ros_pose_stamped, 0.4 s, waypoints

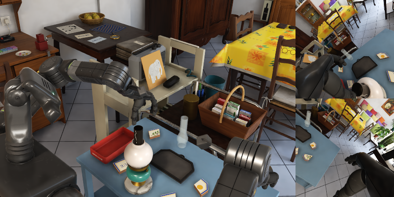R 361 -483 361, 0 0 -100, 100 0 0, 96, tips 15 -12 123, 21 106 124, 4 106 125, -13 107 122, -28 104 102. L 495 -39 317, 0 -3 -100, -100 8 0, 80, tips 15 2 124, 24 -92 126, 6 -96 125, -10 -40 67, -21 -39 59. Base. Camera -165 -614 919, 65 55 -51, 65 -76 2
right_pose: {position: {x: 0.3613, y: -0.4826, z: 0.3607}, orientation: {x: -0.707, y: -0.708, z: 0.000, w: 0.002}}
right_gripper: {position: 0.0960}
right_thumb: {thumb_x: 0.0150, thumb_y: -0.0120, thumb_z: 0.1231}
right_index: {index_x: 0.0211, index_y: 0.1056, index_z: 0.1242}
right_middle: {middle_x: 0.0040, middle_y: 0.1063, middle_z: 0.1253}
right_ring: {ring_x: -0.0125, ring_y: 0.1067, ring_z: 0.1216}
right_little: {little_x: -0.0281, little_y: 0.1044, little_z: 0.1022}
left_pose: {position: {x: 0.4946, y: -0.0392, z: 0.3172}, orientation: {x: 0.677, y: -0.735, z: 0.011, w: 0.011}}
left_gripper: {position: 0.0804}
left_thumb: {thumb_x: 0.0153, thumb_y: 0.0019, thumb_z: 0.1243}
left_index: {index_x: 0.0237, index_y: -0.0917, index_z: 0.1256}
left_middle: {middle_x: 0.0059, middle_y: -0.0955, middle_z: 0.1253}
left_ring: {ring_x: -0.0101, ring_y: -0.0403, ring_z: 0.0666}
left_little: {little_x: -0.0211, little_y: -0.0387, little_z: 0.0593}
base: {forward: 0.0000, left: 0.0000, turn_left: 0.000}

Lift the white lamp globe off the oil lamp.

right_pose: {position: {x: 0.3618, y: -0.4832, z: 0.3601}, orientation: {x: -0.707, y: -0.708, z: 0.000, w: 0.002}}
left_pose: {position: {x: 0.4735, y: -0.0397, z: 0.3170}, orientation: {x: 0.585, y: -0.808, z: 0.043, w: 0.059}}
left_gripper: {position: 0.0666}
left_thumb: {thumb_x: 0.0154, thumb_y: -0.0089, thumb_z: 0.1243}
left_index: {index_x: 0.0237, index_y: -0.0873, index_z: 0.1256}
left_middle: {middle_x: 0.0064, middle_y: -0.0897, middle_z: 0.1253}
left_ring: {ring_x: -0.0102, ring_y: -0.0404, ring_z: 0.0661}
left_little: {little_x: -0.0207, little_y: -0.0387, little_z: 0.0593}
base: {forward: -0.0001, left: -0.0003, turn_left: 0.000}
